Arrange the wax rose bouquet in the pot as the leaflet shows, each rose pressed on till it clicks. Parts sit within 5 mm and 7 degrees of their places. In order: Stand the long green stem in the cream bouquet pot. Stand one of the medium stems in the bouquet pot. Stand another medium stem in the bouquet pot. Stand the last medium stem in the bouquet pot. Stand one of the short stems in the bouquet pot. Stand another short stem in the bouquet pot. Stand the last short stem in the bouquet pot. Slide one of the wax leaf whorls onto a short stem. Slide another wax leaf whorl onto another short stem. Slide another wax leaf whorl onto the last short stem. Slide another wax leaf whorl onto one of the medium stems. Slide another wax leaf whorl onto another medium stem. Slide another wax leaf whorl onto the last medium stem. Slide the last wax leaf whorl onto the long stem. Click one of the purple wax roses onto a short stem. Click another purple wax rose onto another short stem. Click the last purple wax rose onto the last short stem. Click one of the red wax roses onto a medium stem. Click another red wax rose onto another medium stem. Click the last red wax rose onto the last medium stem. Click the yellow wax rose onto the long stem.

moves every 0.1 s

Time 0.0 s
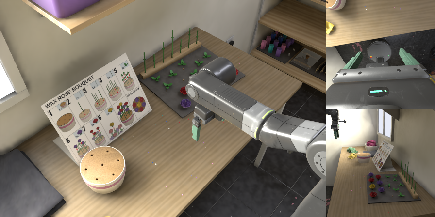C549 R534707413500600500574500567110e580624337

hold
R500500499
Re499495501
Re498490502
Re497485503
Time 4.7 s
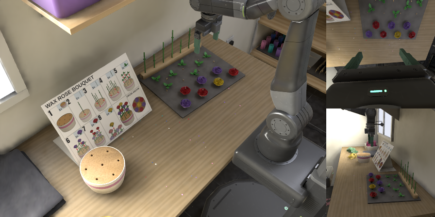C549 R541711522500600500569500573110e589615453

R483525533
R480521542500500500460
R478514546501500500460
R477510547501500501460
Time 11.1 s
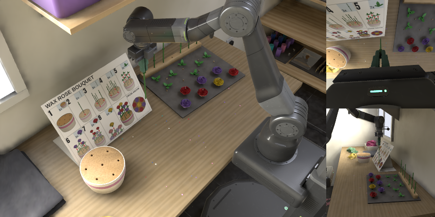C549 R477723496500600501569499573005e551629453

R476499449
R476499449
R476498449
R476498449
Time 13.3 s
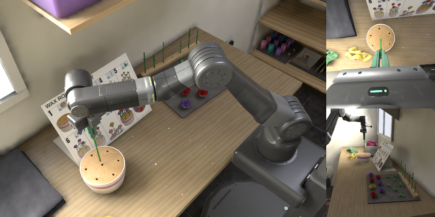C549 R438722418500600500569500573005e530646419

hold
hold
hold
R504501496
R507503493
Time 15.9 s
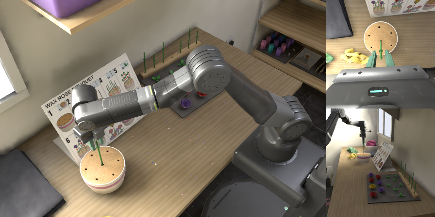C549 R440735416500600500569500573024e529647418

hold
hold
hold
hold
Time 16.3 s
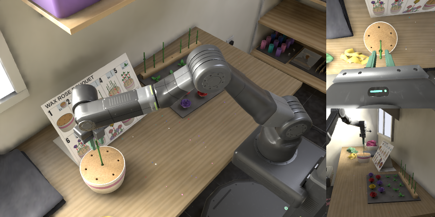C549 R440735416500600500569500573024e529647418

R501489500
R501478500
R502471503
R504472508
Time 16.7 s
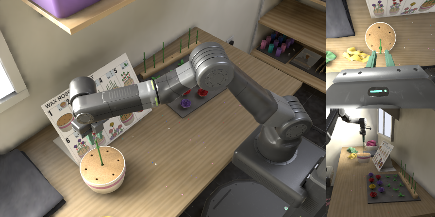C549 R440726417500600500569500573024e530645419

R507481521
R510492535
R512496546
R514497551
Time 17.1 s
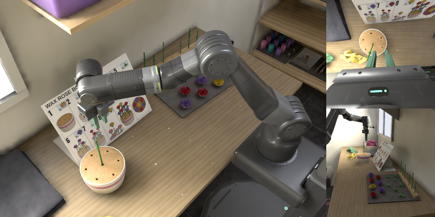C549 R444723432500600500569500573024e534641425

R514497553
R515497554
R515497554
R514497553
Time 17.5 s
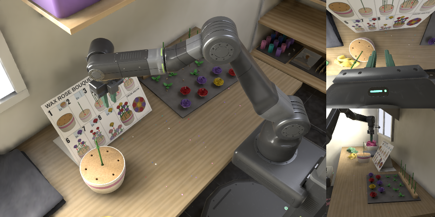C549 R450722456500600500569500573024e537638436

R514497553
R514496553
R515497553
R515497553
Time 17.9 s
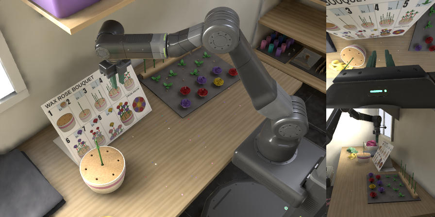C549 R454721476500600500569500573024e539637446

R514497554
R514497554
R515498553
R515498553
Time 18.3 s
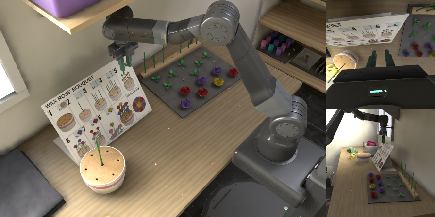C549 R461720502500600500569500573024e540638457

R514499553
R514499553
R515499553
R515500553
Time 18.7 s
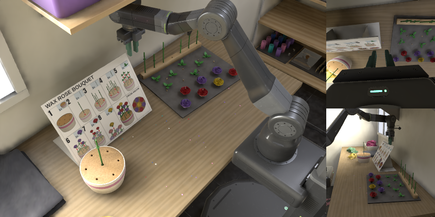C549 R466720522500600500569500573024e539643468

R514506552
R513514550
R512525544
R510534538
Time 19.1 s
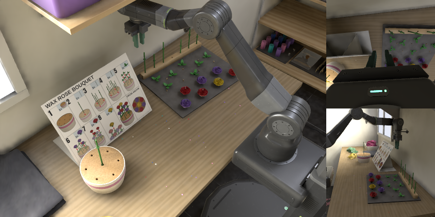C549 R471726544500600500569500573024e537651481

R509539534
R509538532
R507530525
R505520517
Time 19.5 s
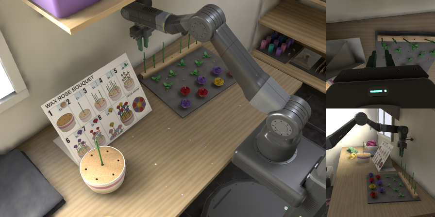C549 R474743558500600500569500573024e535661490

R503509508
hold
R501499499
hold
hold
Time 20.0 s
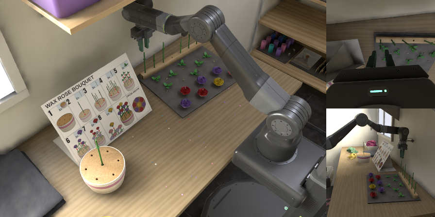C549 R475745559500600500569500573024e535663492

hold
hold
R500499499
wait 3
R501504499
R501508499
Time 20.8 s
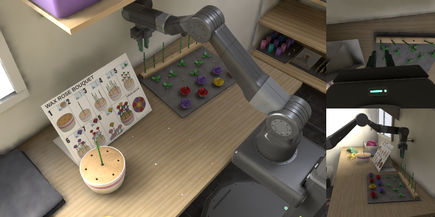C549 R474745559500600500569500573024e534663492

R501509499
R501510499
R501517499
R501523500
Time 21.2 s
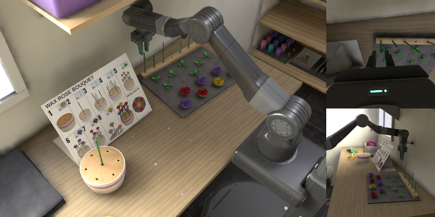C549 R474751559500600500569500573024e534665492

R501519500
R501510500
R501504499
hold
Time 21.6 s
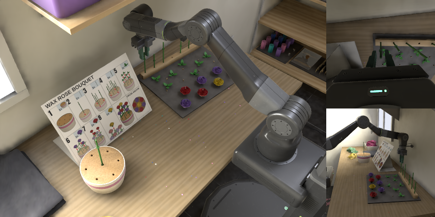C549 R474757559500600500569500573024e533667493

hold
R501499499500500500476
hold
hold
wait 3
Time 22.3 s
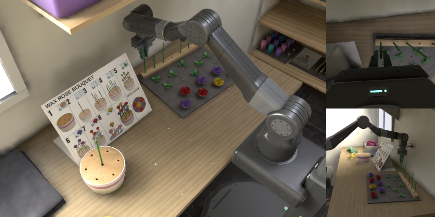C549 R474757559500600500569500573006e533667493

hold
hold
hold
hold
R501489499500500500504
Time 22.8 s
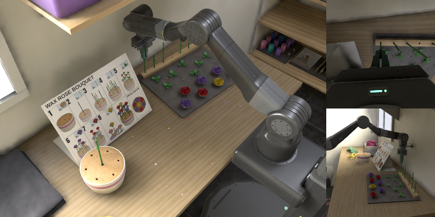C549 R474757559500600500569500573005e533667493

R501478499
R503467495
R506462490
R511460479
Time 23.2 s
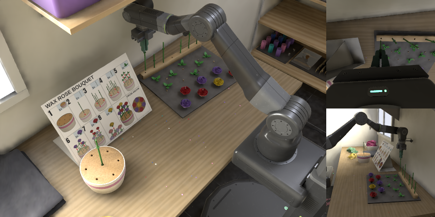C549 R476743556500600500569500573005e535661490

R514461469
R512461463
R508460461
R502461461
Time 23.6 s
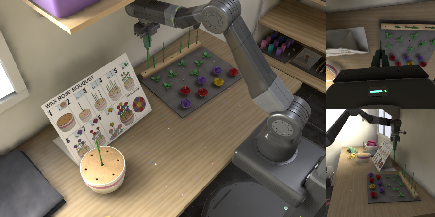C549 R480726541500600501569500572005e543644479

R497462460
R493467457
R491473454
R490482450
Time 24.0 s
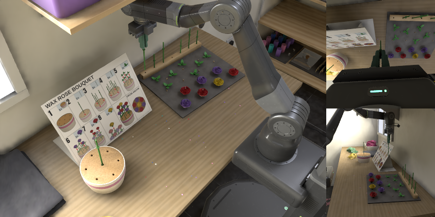C549 R477713522500600501569500573005e548635467

R489490448
R489496447
R489500447
R489503447
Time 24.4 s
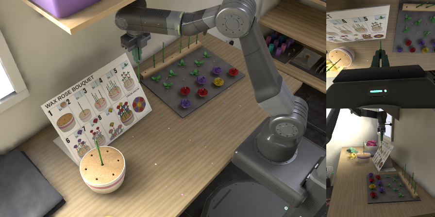C549 R471712499500600501569500573005e550631456

R489504447
R489505446
R489506447
R489507447
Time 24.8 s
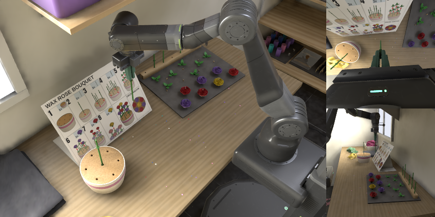C549 R466715476500600501569499573005e549629446

R490507447
R490507447
R489506448
R489507448
